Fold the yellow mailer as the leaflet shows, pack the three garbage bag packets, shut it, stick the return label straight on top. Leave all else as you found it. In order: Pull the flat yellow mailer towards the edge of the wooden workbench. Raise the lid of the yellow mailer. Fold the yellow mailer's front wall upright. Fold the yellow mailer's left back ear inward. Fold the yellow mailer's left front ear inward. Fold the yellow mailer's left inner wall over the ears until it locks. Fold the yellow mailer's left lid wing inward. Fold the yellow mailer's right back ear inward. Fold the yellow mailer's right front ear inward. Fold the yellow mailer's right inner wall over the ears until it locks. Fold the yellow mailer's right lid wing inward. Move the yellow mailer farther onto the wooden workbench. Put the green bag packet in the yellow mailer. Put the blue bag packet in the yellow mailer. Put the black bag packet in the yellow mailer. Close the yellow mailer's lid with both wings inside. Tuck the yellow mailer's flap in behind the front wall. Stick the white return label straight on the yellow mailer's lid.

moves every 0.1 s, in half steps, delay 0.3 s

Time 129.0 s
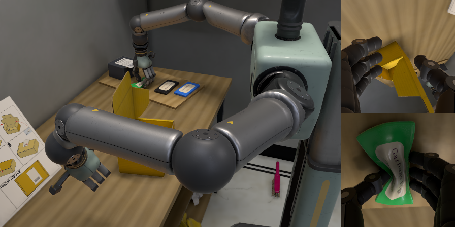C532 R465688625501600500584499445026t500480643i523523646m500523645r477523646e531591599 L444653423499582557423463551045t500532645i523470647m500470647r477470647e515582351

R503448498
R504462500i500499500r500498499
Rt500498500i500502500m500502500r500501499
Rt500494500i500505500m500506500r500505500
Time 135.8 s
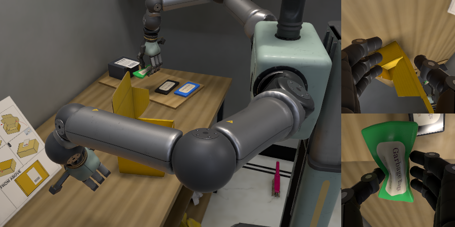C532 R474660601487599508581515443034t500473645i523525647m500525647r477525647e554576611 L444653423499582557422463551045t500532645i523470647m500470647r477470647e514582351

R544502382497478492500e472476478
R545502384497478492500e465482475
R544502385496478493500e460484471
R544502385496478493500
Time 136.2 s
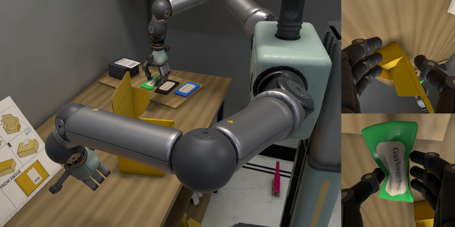C532 R484661575491600505590510457034t500473645i523525647m500525647r477525647e552572609 L444653423499582557423463551045t500532645i523470647m500470647r477470647e514582351

R545502384497478492500
R543502384497480492500
R525502385497482495500e435486437
R507504383497486495500e428486423
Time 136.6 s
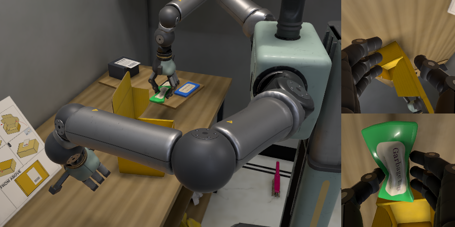C532 R493662550496600502596504472034t500473645i523525647m500525647r477525647e544568602 L444653423499582557422463551045t500532645i523470647m500470647r477470647e514582351

R478508386498492497500e422494410
R453510390e424502401
R440514393e430512400
R442522400e438522402
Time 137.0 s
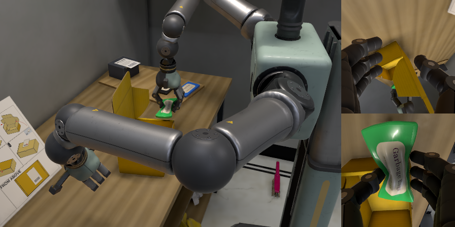C532 R498663527500600501599500483034t500473645i523525647m500525647r477525647e530564588 L444653423499582557422463551045t500532645i523470647m500470647r477470647e514582351

R450546416e446534411
R461572437e454552427
R476598465e464566454
R490608492e472582478
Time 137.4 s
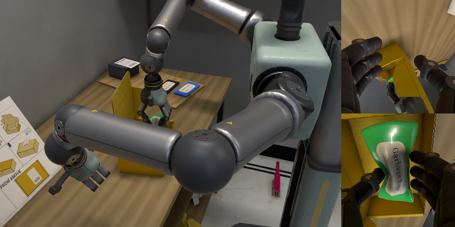C532 R484668501501600501599499485034t500473645i523525647m500525647r477525647e514567566 L444653423499582557422463551045t500532645i523470647m500470647r477470647e514582351

R500574504
R503528505
hold
hold
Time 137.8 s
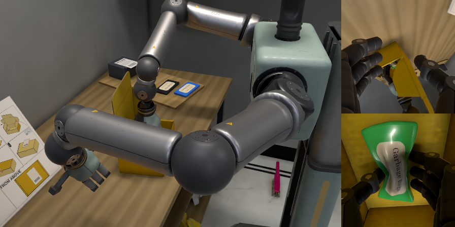C532 R480689494501600501599499485034t500473645i523525647m500525647r477525647e506580554 L444653423499582557422463551045t500532645i523470647m500470647r477470647e515582351

hold
Rt500503499
Rt500499500i500502500m500502500r500502500
Rt500490500i500511500m500511500r500511500
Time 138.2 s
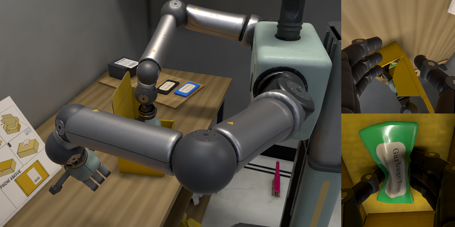C532 R480690494500600500599500485034t500473645i523525647m500525647r477525647e505583555 L444653423499582557423463551045t500532645i523470647m500470647r477470647e515582351

Rt500484500i500518500m500518500r500517500
Rt500484499i500517499m500517499r500516499
Rt500488499i500511499m500511499
Rt500494499
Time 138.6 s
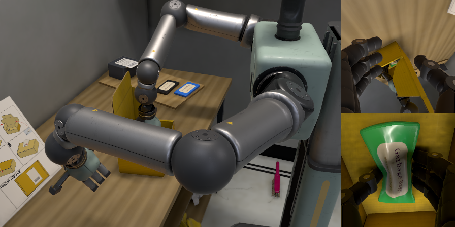C532 R480690494500600500599500485041t500469646i523528647m500528647r477529647e505583555 L444653423499582557422463551045t500532645i523470647m500470647r477470647e515582351

Rt500498500i500501500m500501500
hold
hold
hold
hold
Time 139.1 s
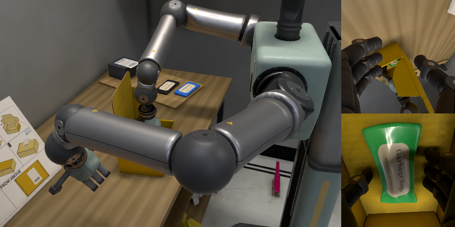C532 R480690494500600500599500485072t500454645i523544646m500544647r477544646e505583555 L444653423499582557422463551045t500532645i523470647m500470647r477470647e515582351

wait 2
R502496503
R502480503
R503460501
R503448501
R503450501
R503468501
R503488501
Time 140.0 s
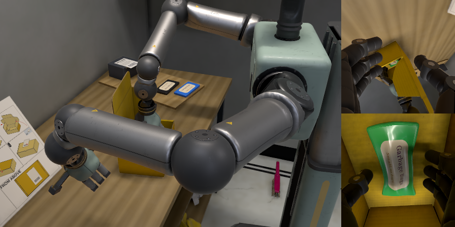C532 R480684494500600500599500485072t500454645i523544646m500544647r477544646e506581556 L444653423499582557422463551045t500532645i523470647m500470647r477470647e515582351

hold
hold
hold
hold
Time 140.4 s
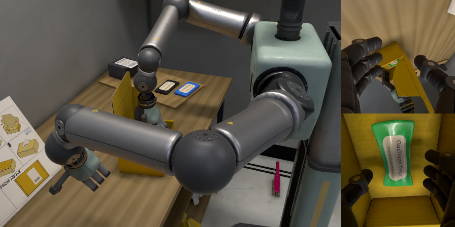C532 R480679494500600500599500485072t500454645i523544646m500544647r477544646e507577556 L444653423499582557422463551045t500532645i523470647m500470647r477470647e515582351

R502498503
R500500504
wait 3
R510450508t500497500i500503500m500503500r500503500
R522408517t500494500i500506500m500506500r500506500
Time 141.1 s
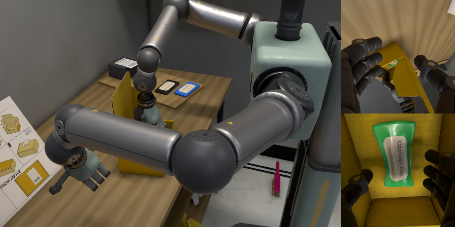C532 R479679495500600500599500485072t500454645i523544646m500544647r477544646e507577556 L444653423499582557422463551045t500532645i523470647m500470647r477470647e515582351

R549422540r500505500e535450551
R575460566e542470575
R578484586e550476584
R568492597e560472585
